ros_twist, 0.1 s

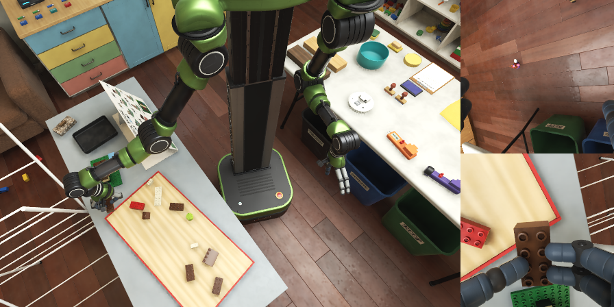R 239 -742 898, 6 -17 -98, 17 -97 18, 14, tips 0 -16 130, 12 15 131, -12 15 131. L 370 235 952, 55 3 -84, -83 -4 -55, 126, tips 0 75 145, 12 -74 147, -12 -73 147. Base. Camera 758 -260 2107, -47 7 -88, 20 98 -3

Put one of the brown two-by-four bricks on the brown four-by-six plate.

right_twist: {linear: {x: -0.164, y: -0.019, z: 0.025}, angular: {x: 0.18, y: 0.29, z: 1.43}}
right_gripper: {position: 0.000}
right_thumb: {thumb_x: 0.000, thumb_y: 0.000, thumb_z: 0.000}
right_index: {index_x: 0.000, index_y: 0.000, index_z: 0.000}
right_middle: {middle_x: 0.000, middle_y: 0.000, middle_z: 0.000}
left_twist: {linear: {x: 0.000, y: 0.000, z: 0.000}, angular: {x: 0.00, y: 0.00, z: 0.00}}
left_gripper: {position: 0.126}
left_thumb: {thumb_x: 0.000, thumb_y: 0.000, thumb_z: 0.000}
left_index: {index_x: 0.000, index_y: 0.000, index_z: 0.000}
left_middle: {middle_x: 0.000, middle_y: 0.000, middle_z: 0.000}
cmd_vel: {linear: {x: 0.000, y: 0.000}, angular: {z: 0.00}}
